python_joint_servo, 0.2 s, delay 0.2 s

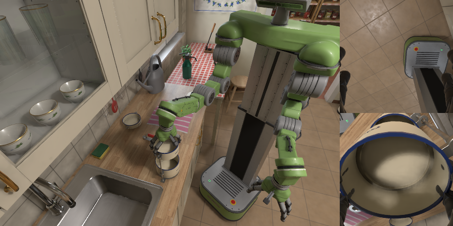R joints -12 18 68 30 96 163 122, 580 -131 218, -2 -18 -98, 99 -13 1, 120, tips 19 -70 147, 18 66 147, -18 65 147, -18 -69 146. L joints 22 -34 88 60 62 -150 130, 415 330 136, 0 0 -100, 0 -100 0, 126, tips 18 74 147, 18 -74 147, -18 -74 147, -18 74 147. Torso joints 831. Base. Camera 910 357 940, -45 -60 -66, -77 64 -5
right.servo_j([-0.216, 0.309, 1.182, 0.519, 1.674, 2.837, 2.133])
right.gripper.move(0.120)
right.move_thumb(0.019, -0.070, 0.147)
right.move_index(0.018, 0.066, 0.147)
right.move_middle(-0.018, 0.065, 0.147)
right.move_ring(-0.018, -0.069, 0.146)
left.servo_j([0.379, -0.593, 1.538, 1.040, 1.084, -2.624, 2.275])
left.gripper.move(0.126)
left.move_thumb(0.018, 0.074, 0.147)
left.move_index(0.018, -0.074, 0.147)
left.move_middle(-0.018, -0.074, 0.147)
left.move_ring(-0.018, 0.074, 0.147)
torso.move(0.831)
base.move(0.000, 0.000, 0.000)

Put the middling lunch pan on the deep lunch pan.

right.servo_j([-0.216, 0.290, 1.185, 0.509, 1.759, 2.748, 2.219])
right.gripper.move(0.106)
right.move_thumb(0.019, -0.058, 0.150)
right.move_index(0.018, 0.036, 0.151)
right.move_middle(-0.018, 0.035, 0.150)
right.move_ring(-0.018, -0.035, 0.150)
left.servo_j([0.379, -0.591, 1.529, 1.045, 1.079, -2.618, 2.270])
torso.move(0.833)
base.move(0.000, 0.000, 0.001)
